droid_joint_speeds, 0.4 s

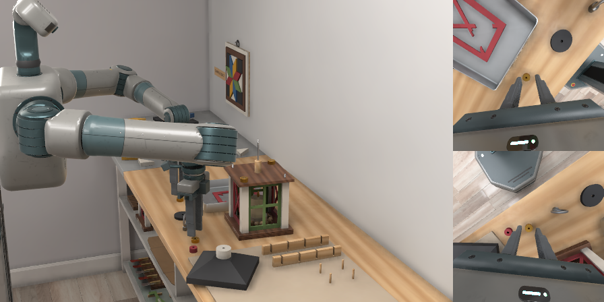R joints 88 25 -109 116 -101 73 130, 489 -71 42, 0 -1 -100, 60 80 -1, 37. L joints 79 51 -97 119 76 -80 23, 507 253 46, 0 0 -100, -73 -69 0, 37. Torso joints 735. Base. Camera 89 -1940 918, 25 92 -31, 97 -26 -1

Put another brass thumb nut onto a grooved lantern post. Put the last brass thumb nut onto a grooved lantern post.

[-0.01, -0.01, -0.02, -0.02, -0.02, -0.02, 0.00, 0.71, -0.03, 0.00, -0.01, -0.02, -0.02, 0.02, 0.00, 0.71, 0.001, 0.000, 0.000, 0.000]
